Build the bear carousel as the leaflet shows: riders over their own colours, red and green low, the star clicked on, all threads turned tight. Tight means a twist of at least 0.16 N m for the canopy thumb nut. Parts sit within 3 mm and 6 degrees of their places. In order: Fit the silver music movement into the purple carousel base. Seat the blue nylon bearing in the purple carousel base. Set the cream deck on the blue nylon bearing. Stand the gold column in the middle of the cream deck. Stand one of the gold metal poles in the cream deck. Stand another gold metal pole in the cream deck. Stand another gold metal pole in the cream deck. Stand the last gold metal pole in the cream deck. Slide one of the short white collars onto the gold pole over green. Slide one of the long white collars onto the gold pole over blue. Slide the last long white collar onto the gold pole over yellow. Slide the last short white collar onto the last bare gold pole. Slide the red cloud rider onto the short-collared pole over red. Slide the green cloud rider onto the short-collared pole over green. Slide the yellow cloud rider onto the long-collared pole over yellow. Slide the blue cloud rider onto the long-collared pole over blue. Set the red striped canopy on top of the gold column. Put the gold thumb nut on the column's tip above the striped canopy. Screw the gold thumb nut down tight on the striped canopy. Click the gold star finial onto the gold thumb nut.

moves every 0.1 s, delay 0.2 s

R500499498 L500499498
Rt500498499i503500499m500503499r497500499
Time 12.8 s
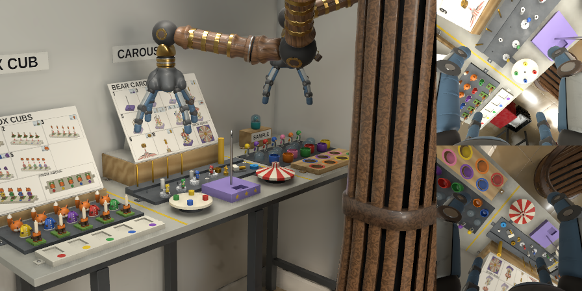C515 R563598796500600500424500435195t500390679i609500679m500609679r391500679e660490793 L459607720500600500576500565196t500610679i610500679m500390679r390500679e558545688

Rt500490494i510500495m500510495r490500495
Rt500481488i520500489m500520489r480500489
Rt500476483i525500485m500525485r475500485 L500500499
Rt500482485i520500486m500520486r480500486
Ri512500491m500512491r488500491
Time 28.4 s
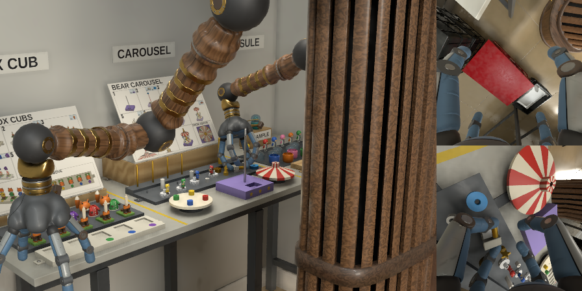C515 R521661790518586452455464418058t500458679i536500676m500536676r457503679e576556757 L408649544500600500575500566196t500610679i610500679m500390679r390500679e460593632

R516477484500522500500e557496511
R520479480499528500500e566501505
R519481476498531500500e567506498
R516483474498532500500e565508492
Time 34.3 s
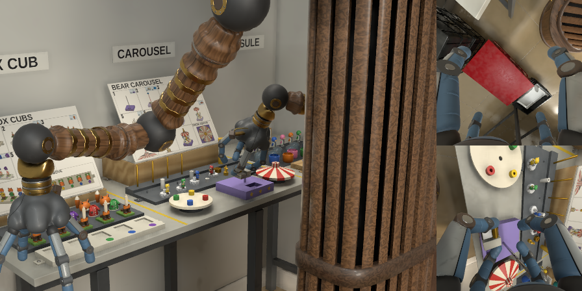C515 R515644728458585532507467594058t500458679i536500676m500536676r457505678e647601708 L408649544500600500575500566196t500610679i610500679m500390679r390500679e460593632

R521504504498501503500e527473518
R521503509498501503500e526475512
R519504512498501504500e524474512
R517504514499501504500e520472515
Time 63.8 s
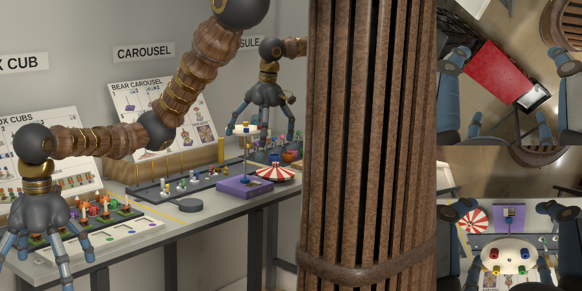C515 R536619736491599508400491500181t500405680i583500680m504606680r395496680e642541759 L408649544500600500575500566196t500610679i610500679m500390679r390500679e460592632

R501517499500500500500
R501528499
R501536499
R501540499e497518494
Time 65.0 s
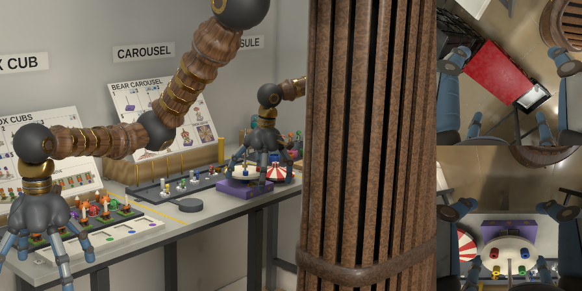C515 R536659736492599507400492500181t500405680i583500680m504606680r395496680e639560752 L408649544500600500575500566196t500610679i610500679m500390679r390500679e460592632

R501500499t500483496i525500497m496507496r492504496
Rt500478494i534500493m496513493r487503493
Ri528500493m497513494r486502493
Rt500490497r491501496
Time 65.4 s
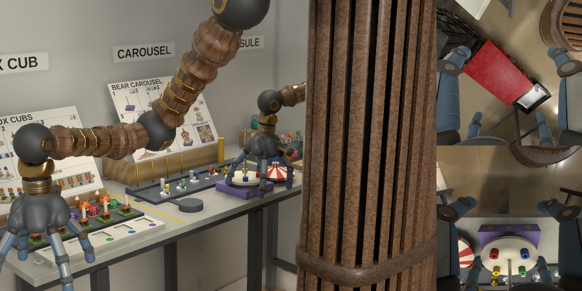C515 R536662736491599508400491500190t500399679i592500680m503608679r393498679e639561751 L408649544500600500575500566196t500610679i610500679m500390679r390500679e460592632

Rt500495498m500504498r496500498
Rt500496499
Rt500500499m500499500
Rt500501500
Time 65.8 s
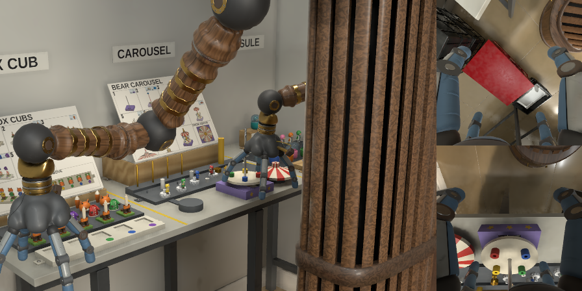C515 R536662736491599508400491500195t500380674i619500673m500620673r380500673e639561751 L408649544500600500575500566196t500610679i610500679m500390679r390500679e460592632

hold
hold
R500488499
R500476500t500503502i497500502m500498502r502500502e500487507
R501466502t500509505i491500505m500492505r508500505e501481510
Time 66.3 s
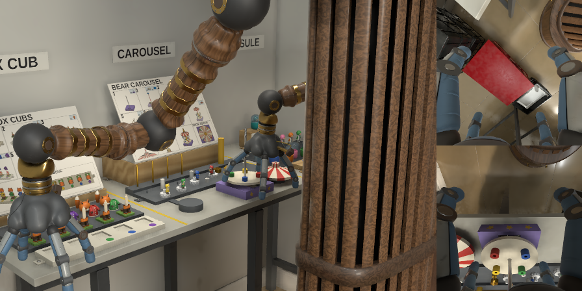C515 R536661736491599508400491500195t500380673i619500673m500620673r380500673e639561751 L408649544500600500575500566196t500610679i610500679m500390679r390500679e460592632

R502461507499500499500t500512506i487500506m500488506r512500506
R502461517t500510504i487500504m500487505r513500505
R502464528499500499500t500507501i489500501m500488502r512500502
R501471538499499498500t500504500i489500500m500489501r510500501
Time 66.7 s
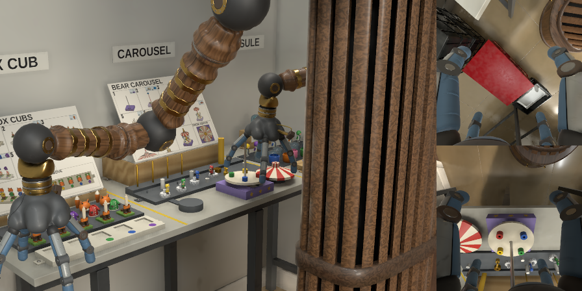C515 R536646739492599507400492500195t500390678i610500678m500611678r388500677e641554754 L408649544500600500575500566196t500610679i610500679m500390679r390500679e460593632

R499477544t500503500i488500500m500488500r512500500
R495483547498500499500t500504500i488500500m500489500r512500500
R492487548498500499500t500509500i488500500m500489500r511500500e488482510
R488490549499499499500t500510500i488500500m500489500r511500500
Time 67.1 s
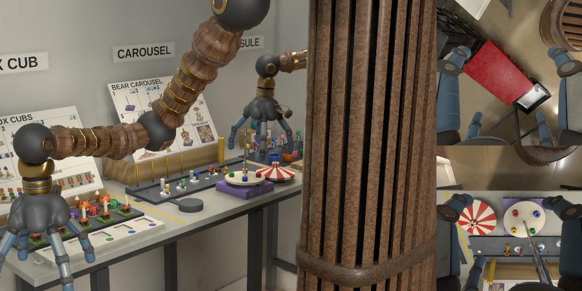C515 R536634756494600506400494499181t500396679i596500679m500596679r403500679e642543758 L408649544500600500575500566196t500610679i610500679m500390679r390500679e460593632

R486493548500499499500t500510500i488500500m500489500r512500500
R483495546500500499500t500509500i488500500m500489500r512500500
R480496546500500499500t500509500i488500500m500489500r512500500
R477498544500499499500t500509500i488500500m500489500r512500500e462495510
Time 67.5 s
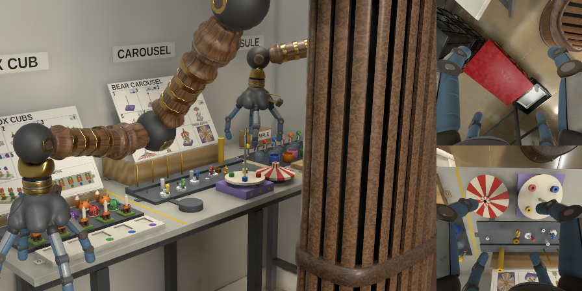C515 R530631778496600503400496499156t500408679i581500679m500583679r417500679e636537762 L408649544500600500575500566196t500610679i610500679m500390679r390500679e460593632

R475500542500499499500t500510500i488500500m500488500r512500500e458496509
R472501541500500499500t500510500i488500500m500488500r512500500e454500507
R470503538500500499500t500511500i488500500m500488500r512500500e449502505
R468503534501500499500t500510500i488500500m500488500r512500500e449502502
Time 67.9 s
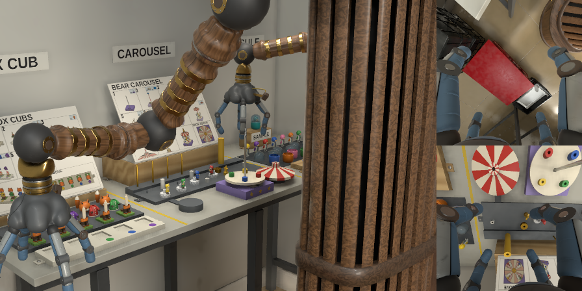C515 R519631798498600500400498498131t500420679i567500679m500570679r431500679e620535766 L408649544500600500575500566196t500610679i610500679m500390679r390500679e460592632

R470504529501500499500t500511500i488500500m500488500r512500500e450503499
R476506520t500512500i488500500m500488500r512500500e459505497
R484506512t500512500i488500500m500487500r512500500e469505497
R493504505t500512500i488500500m500487500r512500500
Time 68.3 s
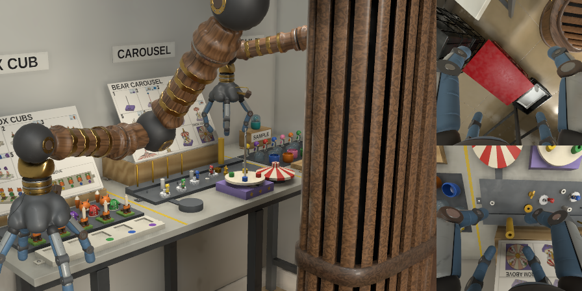C515 R506633813500600499400500497104t500433679i553500679m500556679r445500679e599536767 L408649544500600500575500566196t500610679i610500679m500390679r390500679e460593632

R499501501t500512500i488500500m500487500r513500500
Rt500512500i488500500m500487500r513500500
Rt500512500i495500500m500494500r506500500
Rt500513500i495500500m500494500r506500500
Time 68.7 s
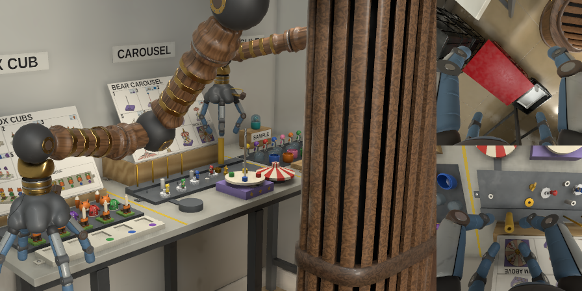C515 R503634815500600500400500498074t500448679i540500679m500541679r459500679e592537767 L408649544500600500575500566196t500610679i610500679m500390679r390500679e460592632

Rt500513500m500496500
Rt500501499i496500499m500495499r505500499
Rt500503498i491500497m500490497r509500497
R501500499t500501500i499500500m500499500r501500500
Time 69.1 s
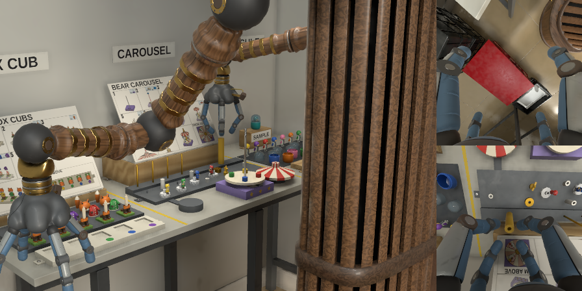C515 R502634815500600500400500498051t500464679i534500679m500534679r466500679e592537767 L408649544500600500575500566196t500610679i610500679m500390679r390500679e460592632

R500508499500499500500t500507499i496500498m500495498r504500498
R499516499t500509497i493500496m500492496r508500496
R499520499t500500501i503500501m500503501r497500501
R500519499t500498501i502500501m500503501r498500501
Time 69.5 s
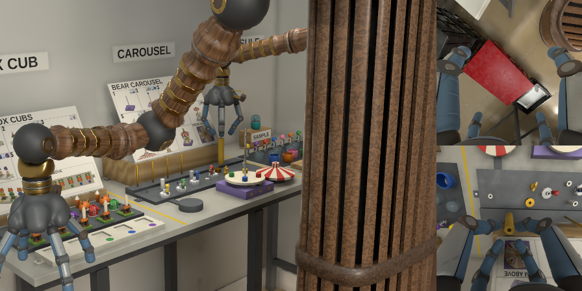C515 R502637815500600500400500497043t500466678i529500677m500529678r471500678e592538766 L408649544500600500575500566196t500610679i610500679m500390679r390500679e460592632

R501513499t500501500i499500500m500499500r501500500
R501507498t500500501i504500501m500504501r496500501
R501502499i504500502
Ri505500502
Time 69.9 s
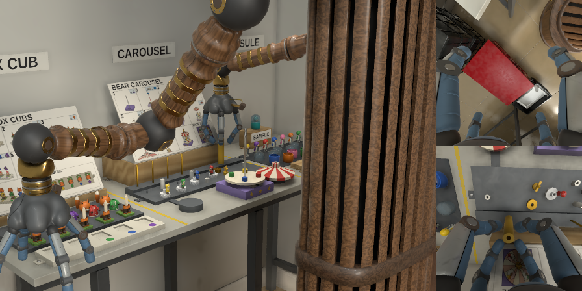C515 R502645815500600500400500497040t500468678i528500677m500528677r472500677e589543765 L408649544500600500575500566196t500610679i610500679m500390679r390500679e460592632

hold
Rt500503500i498500501m500498501r501500501
Rt500509499i492500500m500492500r508500500
Rt500513500i488500500m500488500r511500500
Rt500512500i487500500m500487500r512500500
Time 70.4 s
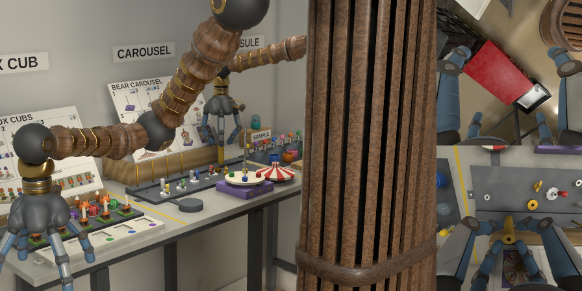C515 R502645815500600500400500497045t500467679i532500679m500532679r467500679e589543764 L408649544500600500575500566196t500610679i610500679m500390679r390500679e460592632

Ri492500500m500492500r509500500
Rt500504498i493500497m500493497r507500497
Rt500507495i488500493m500488493r511500494
Rt500512493i482500489m500482489r516500490
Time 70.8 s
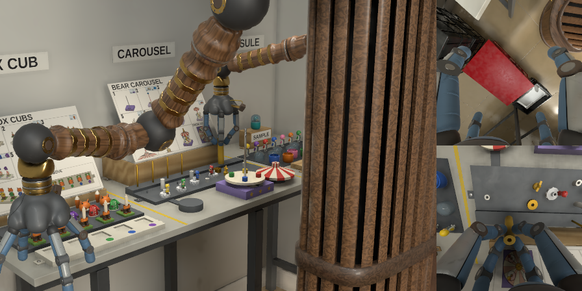C515 R502645815500600500400500497021t500480680i520500680m500521680r479500680e589543764 L408649544500600500575500566196t500610679i610500679m500390679r390500679e460592632

Rt500508496i489500494m500489494r510501495
Rt500507496m501489494r510501495
hold
hold
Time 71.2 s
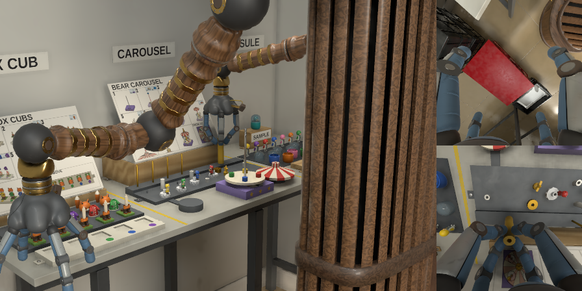C515 R502645815500600500400500497019t500481678i519500678m499519678r480499678e589543764 L408649544500600500575500566196t500610679i610500679m500390679r390500679e460592632

R501488499
R501476498e500486505
R502470495t500508496i489499494m501488494r511501494
R504469489
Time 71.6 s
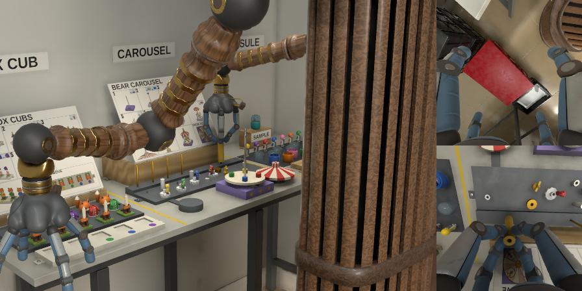C515 R502643815500600500400500497019t500481678i519500678m499519678r480499678e590543765 L408649544500600500575500566196t500610679i610500679m500390679r390500679e460593632

R508468478
R510468469t500509495i487499493m501487492r512501493
R512468464t500510495i485499492m501485492r514502493e524485504
R512469461t500511494i485499491m502484491r515502492e520483504
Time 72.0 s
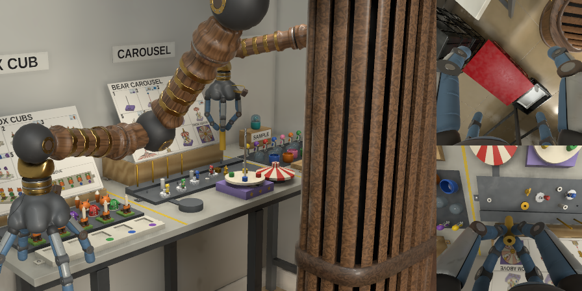C515 R504628808500600501400500497019t500481678i519500678m499519678r481499678e597535768 L408649544500600500575500566196t500610679i610500679m500390679r390500679e460592632

R513469460499500499500e518483503
R513470459
R513470459
R513471458
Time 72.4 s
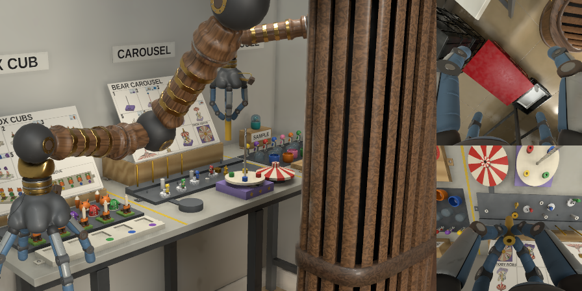C515 R510615791500600502400500497018t500481678i519500678m500519678r481499678e610527769 L408649544500600500575500566196t500610679i610500679m500390679r390500679e460592632

R513471458e514488500
R513472458e512487500
R513472458e509488500
R512473458e507489500
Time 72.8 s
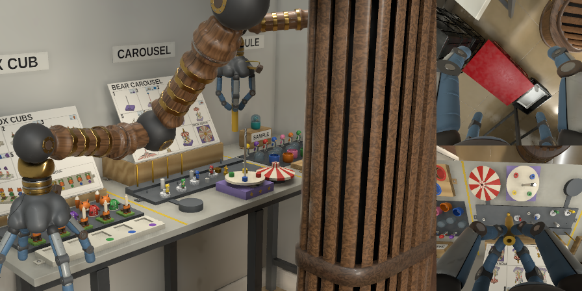C515 R515602773500600502400500497018t500481678i519500678m500519678r481499678e619522769 L408649544500600500575500566196t500610679i610500679m500390679r390500679e460592632

R512475460e505490500
R511478462e502491500
R509486469e500495500
R507492478e499498500
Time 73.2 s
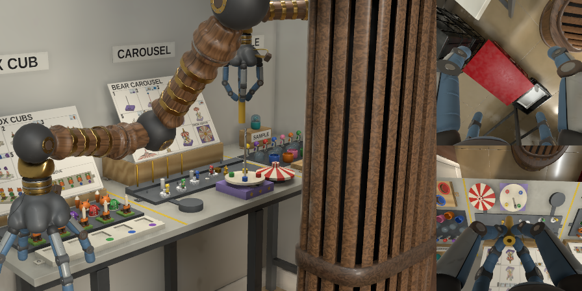C515 R521591756500600502400500497018t500481678i519500678m500519678r481499678e624516769 L408649544500600500575500566196t500610679i610500679m500390679r390500679e460592632

R504497489e499500500
Rt500507496i491499495m501490494r509501495e498500501
R500499499 Le500502501
hold
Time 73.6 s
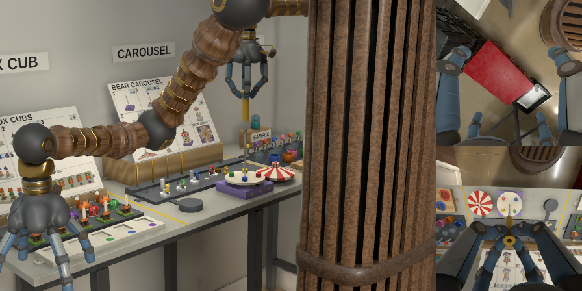C515 R523588748500600501400500497018t500481678i519500678m500519678r481499678e625514769 L408649544500600500575500566196t500610679i610500679m500390679r390500679e460592632

Rt500508496i489499495m501488494r510501495
Rt500507496i490499495m501489495r509501495
hold
R501504499
